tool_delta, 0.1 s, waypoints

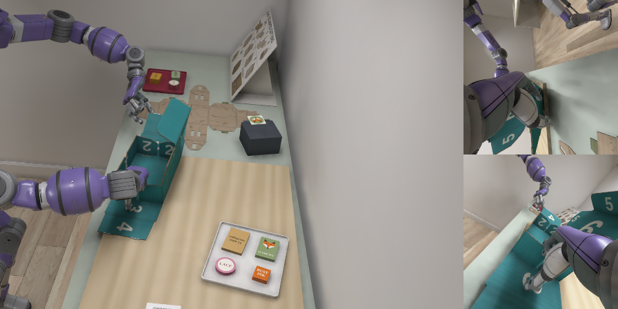R -184 985 1142, 4 96 28, 13 -28 95, 28, tips 19 -2 125, 20 42 68, 5 40 64, -13 40 57. L -203 962 1525, 65 64 -40, 58 -7 81, 25, tips 15 -19 124, 15 -75 125, 6 -43 75, -10 -40 66. Base. Camera 1038, 6 58 81, 99 -10 0

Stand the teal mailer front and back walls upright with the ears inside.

R503496514502503501501t500500500i498502497m499500500r503500506 L500500501500500500499t500500499i499501500m500500500r500500499 B500501500
